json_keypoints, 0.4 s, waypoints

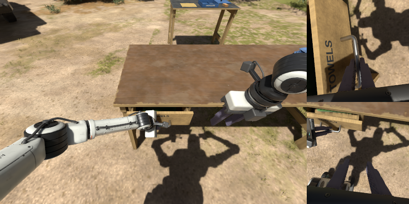R 406 -247 963, 21 9 -97, 3 -100 -8, 46. L 547 -28 693, 42 -29 -86, -90 -1 -43, 12. Base. Head 0 49. Camera 147 1 1365, 66 0 -75, 0 -100 0
{"right": {"points": [381.2, -258.0, 1079.4, 405.3, -214.4, 965.3, 407.3, -280.3, 959.7]}, "left": {"points": [496.5, 6.3, 796.1, 532.3, -28.4, 685.8, 561.0, -28.1, 699.6]}, "base": [0.0, 0.0, 0.000], "head": [0.002, 0.850]}

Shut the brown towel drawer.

{"right": {"points": [382.3, -258.3, 1078.7, 406.2, -214.7, 964.7, 408.2, -280.5, 959.0]}, "left": {"points": [507.2, 5.1, 793.8, 545.5, -29.4, 684.6, 570.5, -29.1, 696.8]}, "base": [-0.1, 0.0, 0.000]}
